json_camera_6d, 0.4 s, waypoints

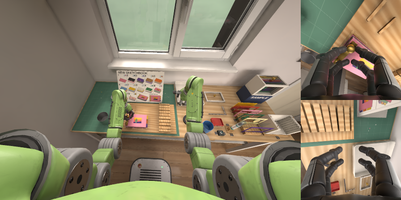R 237 -2 792, -3 35 94, 5 -94 35, 39, tips 19 -28 147, 18 28 147, -18 28 147, -18 -28 147. L -180 139 835, 8 67 74, 82 -47 33, 18, tips 18 17 147, 18 -17 147, -18 -10 144, -18 8 144. Base. Head 2 55. Camera 834, 0 -58 -82
{"right": {"position": [0.237, -0.002, 0.792], "rotation": [-0.998, -0.062, -0.011, 0.054, -0.936, 0.349], "gripper": 0.039, "thumb": [0.019, -0.028, 0.147], "index": [0.018, 0.028, 0.147], "middle": [-0.018, 0.028, 0.147], "ring": [-0.018, -0.028, 0.147]}, "left": {"position": [-0.180, 0.139, 0.835], "rotation": [-0.573, -0.577, 0.582, 0.816, -0.474, 0.333], "gripper": 0.018, "thumb": [0.018, 0.017, 0.147], "index": [0.018, -0.017, 0.147], "middle": [-0.018, -0.010, 0.144], "ring": [-0.018, 0.008, 0.144]}, "base": [0.000, 0.000, 0.000], "head": [0.042, 0.954]}

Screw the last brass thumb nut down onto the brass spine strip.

{"right": {"position": [0.237, -0.002, 0.792], "rotation": [-0.998, -0.062, -0.011, 0.054, -0.935, 0.349], "gripper": 0.039, "thumb": [0.019, -0.028, 0.147], "index": [0.018, 0.028, 0.147], "middle": [-0.018, 0.027, 0.147], "ring": [-0.018, -0.028, 0.147]}, "left": {"position": [-0.192, 0.142, 0.833], "rotation": [0.172, -0.718, 0.675, 0.985, 0.143, -0.099], "gripper": 0.003, "thumb": [0.018, 0.014, 0.145], "index": [0.018, -0.014, 0.145], "middle": [-0.018, -0.010, 0.144], "ring": [-0.018, 0.008, 0.144]}, "base": [0.000, 0.000, 0.000], "head": [0.042, 0.954]}
